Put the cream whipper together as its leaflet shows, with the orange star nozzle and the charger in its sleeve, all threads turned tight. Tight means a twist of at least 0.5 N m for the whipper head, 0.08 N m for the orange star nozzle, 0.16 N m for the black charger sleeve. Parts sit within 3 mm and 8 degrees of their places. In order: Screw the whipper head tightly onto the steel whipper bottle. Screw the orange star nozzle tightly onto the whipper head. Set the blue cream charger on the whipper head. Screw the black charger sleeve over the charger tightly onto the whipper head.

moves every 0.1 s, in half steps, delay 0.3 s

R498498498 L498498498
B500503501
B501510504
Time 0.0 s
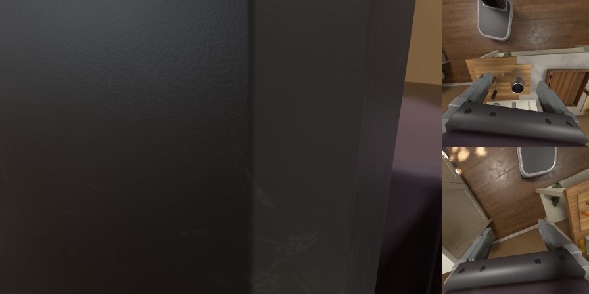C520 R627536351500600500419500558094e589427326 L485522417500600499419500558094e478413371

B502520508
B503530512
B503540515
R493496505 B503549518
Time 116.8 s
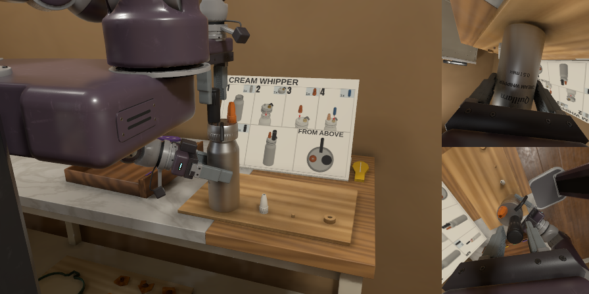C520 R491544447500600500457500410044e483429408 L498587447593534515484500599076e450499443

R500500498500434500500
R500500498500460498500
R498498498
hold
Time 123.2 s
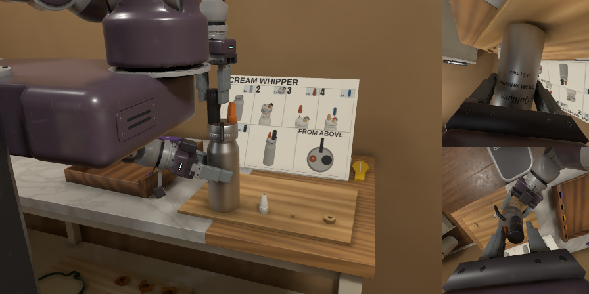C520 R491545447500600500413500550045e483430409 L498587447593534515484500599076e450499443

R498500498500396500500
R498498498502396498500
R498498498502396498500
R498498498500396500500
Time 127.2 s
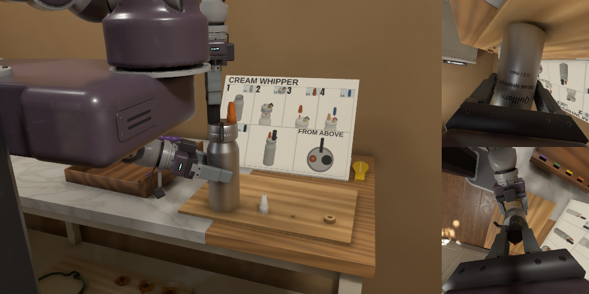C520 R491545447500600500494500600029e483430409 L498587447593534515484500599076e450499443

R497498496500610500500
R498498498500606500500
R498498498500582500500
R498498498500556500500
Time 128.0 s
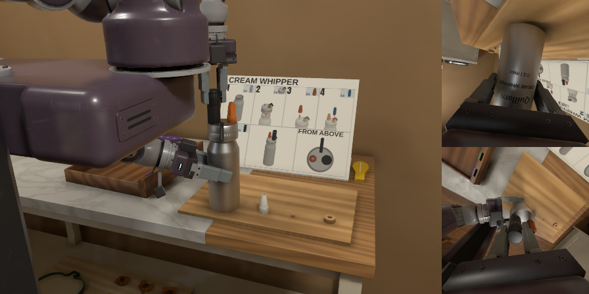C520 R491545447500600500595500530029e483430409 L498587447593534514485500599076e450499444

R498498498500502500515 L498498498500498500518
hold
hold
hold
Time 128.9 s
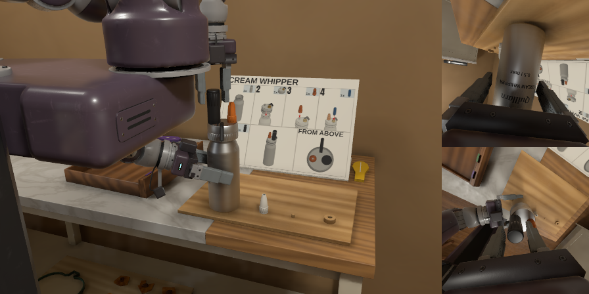C520 R491545447500600500596500528044e483430409 L498587447593534515484500599094e450499443

R498440498500470500500 L436490489
R500434498498466500503 L432490490
R500440500498468500500 L434490489
R498448500500472500500 L440492488
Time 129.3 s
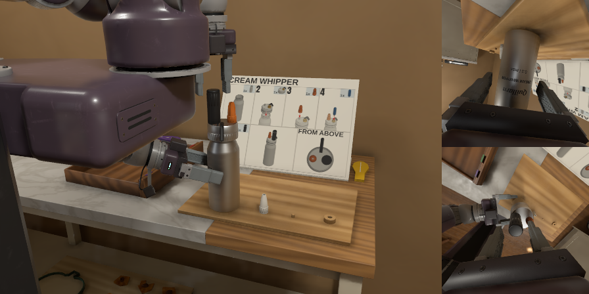C520 R491538447500600501594500535052e482426404 L490586445593534515484500599094e447499446

R498462498500482500500 L456494492
R498474498498492500500 L473496494
R500486498 L487498496
L496500499500498500500
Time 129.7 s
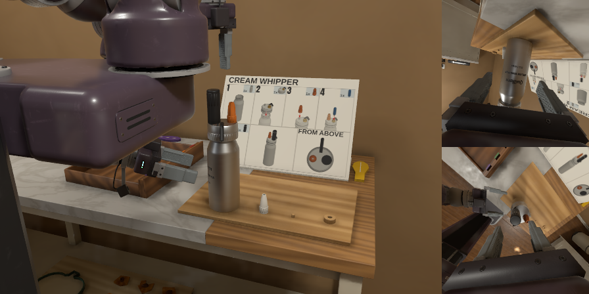C520 R491526447500600500583500556055e481421397 L477584443593534515484500599094e440501453

hold
hold
hold
L498498498
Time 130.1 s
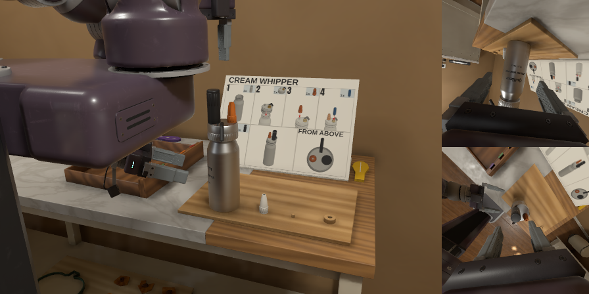C520 R491523447500600500581500559055e481420395 L473584443593534515484500599094e437502454

hold
hold
hold
hold
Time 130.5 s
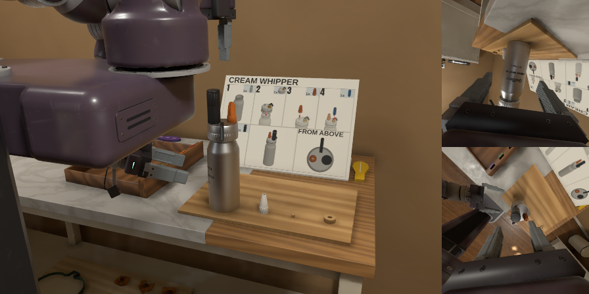C520 R491523447500600500581501559055e481420396 L473584443593534515484500599094e437502454

hold
hold
hold
hold
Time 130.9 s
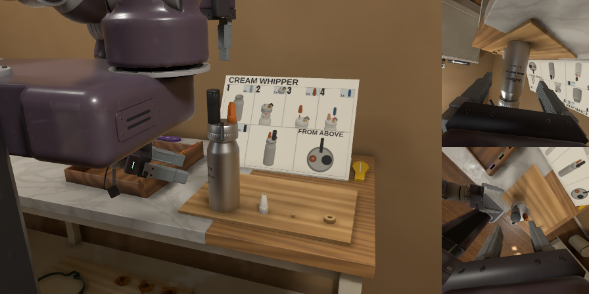C520 R491523447500600500581501559055e481420396 L473584443593534515484500599094e437502454

done
